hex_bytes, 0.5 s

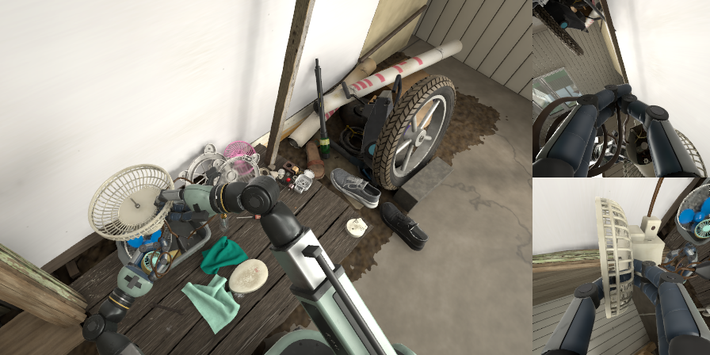R -182 655 362, -88 46 13, 46 89 -5, 0, tips 0 6 139, 12 19 149, -12 18 149. L -217 875 365, 49 -16 86, -84 -34 41, 0, tips 0 -5 142, 12 6 144, -12 2 144. Camera 1340, 7 82 56, 100 -8 0

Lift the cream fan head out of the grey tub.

800800800800800800FFF8008017F48008008008008008007F29FA7788027F9B89FFF80080A81D800800800800800800
